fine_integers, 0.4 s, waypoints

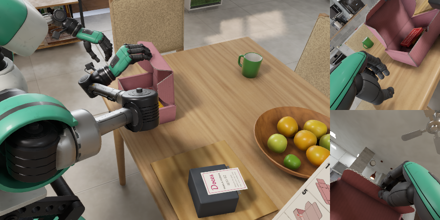R 560 103 987, 96 -21 -20, 20 -3 98, 0, tips 16 42 124, 22 54 125, 4 54 125, -12 54 121, -27 54 109. L 512 343 867, 21 -23 -95, -63 71 -31, 26, tips 15 -26 124, 21 -67 125, 4 -68 126, -13 -68 122, -27 -70 109. Base. Camera -19 -704 1591, 49 58 -65, 78 -62 3
55961,10334,98712,14577,11815,9532,0,1582,4156,12444,2185,5381,12534,425,5371,12537,-1215,5401,12118,-2691,5351,10897,51184,34302,86652,-10699,27913,-4483,2630,1506,-2624,12430,2101,-6747,12538,382,-6760,12555,-1285,-6817,12195,-2726,-7003,10885,0,0,0

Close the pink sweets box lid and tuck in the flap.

56749,10025,94253,12442,10074,10707,0,1873,6919,11158,1987,3848,11860,494,4463,12158,-1252,5046,11996,-2795,5272,10878,51231,34272,86667,-10699,27912,-4476,2605,1533,-2588,12451,2097,-6685,12544,383,-6774,12560,-1288,-6902,12198,-2752,-6963,10867,0,-2,0
